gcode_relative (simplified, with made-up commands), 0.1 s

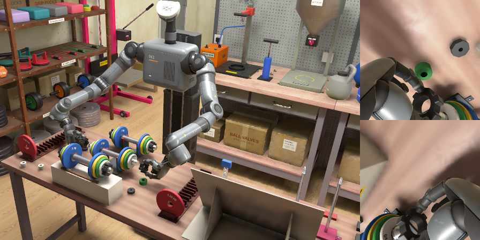R 592 -167 84, -3 100 -1, 22 0 -98, 23, tips 16 18 123, 26 71 125, 6 45 63, -14 43 56. L 598 226 86, -7 -99 -12, 14 -13 98, 23, tips 16 -19 123, 26 -71 125, 6 -45 63, -14 -43 56. Base. Camera 1702 998 972, -79 -44 -43, -50 86 5

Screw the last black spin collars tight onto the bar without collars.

T1 G91 G1 X0.0 Y0.0 Z0.0 A0.0 B0.0 C0.0 S8.4
T2 G91 G1 X-4.4 Y-2.2 Z0.6 A-2.0 B2.1 C1.6 S7.1
